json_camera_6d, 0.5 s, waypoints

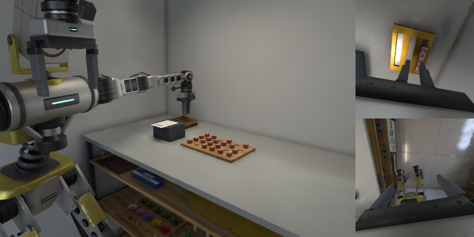R -215 -65 489, 0 97 25, -45 23 -87, 110. L 49 -36 1413, 1 96 26, 68 -20 71, 25. Base. Camera 396, 0 -97 -25
{"right": {"position": [-0.215, -0.065, 0.489], "rotation": [0.895, 0.111, -0.432, -0.446, 0.226, -0.866], "gripper": 0.110}, "left": {"position": [0.049, -0.036, 1.413], "rotation": [-0.734, -0.175, 0.656, 0.679, -0.198, 0.707], "gripper": 0.025}, "base": [0.000, 0.000, 0.000]}

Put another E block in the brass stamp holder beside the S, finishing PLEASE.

{"right": {"position": [-0.215, -0.065, 0.489], "rotation": [0.895, 0.110, -0.432, -0.446, 0.227, -0.866], "gripper": 0.110}, "left": {"position": [0.132, 0.011, 1.232], "rotation": [-0.719, -0.176, 0.672, 0.695, -0.183, 0.695], "gripper": 0.025}, "base": [0.000, 0.000, 0.000]}
